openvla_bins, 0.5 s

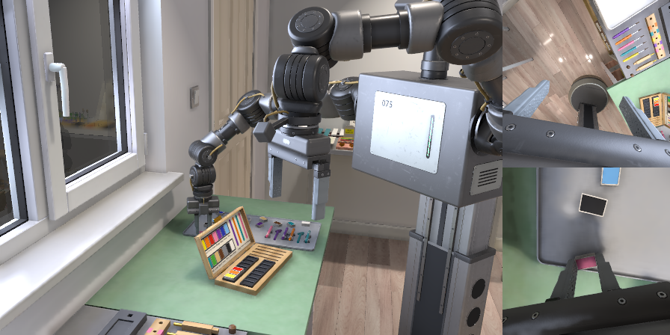R -171 224 1777, -2 96 29, 98 -3 17, 30. L 76 56 848, -2 96 29, -53 -25 81, 110. Base. Camera 756, 2 -96 -29

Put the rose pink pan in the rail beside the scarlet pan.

163 94 127 128 140 131 63 128 128 128 128 128 128 255 128 128 128
